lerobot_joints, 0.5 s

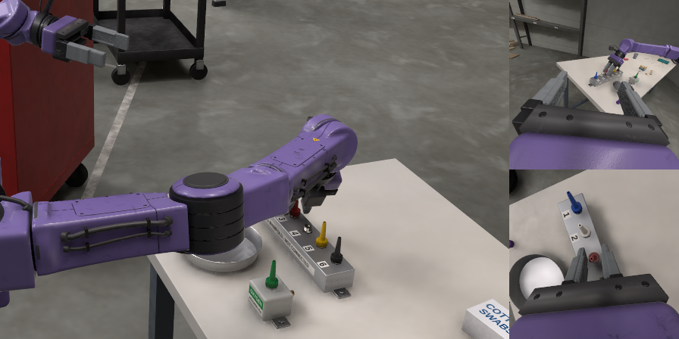R joints 94 14 79 53 102 73 -69, 660 -2 60, 10 51 -85, 98 -18 0, 28. L joints 113 124 78 129 -19 -47 131, 427 358 241, 74 -67 -10, -67 -74 0, 94. Torso joints 652. Camera -22 -1131 819, 41 78 -47, 90 -43 8
{"right_j1.pos": 94.3, "right_j2.pos": 14.4, "right_j3.pos": 79.1, "right_j4.pos": 52.9, "right_j5.pos": 102.1, "right_j6.pos": 73.1, "right_j7.pos": -69.0, "right_grip.pos": 30, "left_j1.pos": 112.7, "left_j2.pos": 123.8, "left_j3.pos": 78.0, "left_j4.pos": 129.4, "left_j5.pos": -19.3, "left_j6.pos": -47.0, "left_j7.pos": 131.0, "left_grip.pos": 100, "t1.pos": 652.1}

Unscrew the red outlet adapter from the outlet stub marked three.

{"right_j1.pos": 106.9, "right_j2.pos": 15.0, "right_j3.pos": 64.0, "right_j4.pos": 76.0, "right_j5.pos": 75.9, "right_j6.pos": 55.6, "right_j7.pos": 25.6, "right_grip.pos": 30, "left_j1.pos": 112.7, "left_j2.pos": 123.8, "left_j3.pos": 78.0, "left_j4.pos": 129.4, "left_j5.pos": -19.4, "left_j6.pos": -46.9, "left_j7.pos": 131.0, "left_grip.pos": 100, "t1.pos": 652.0}
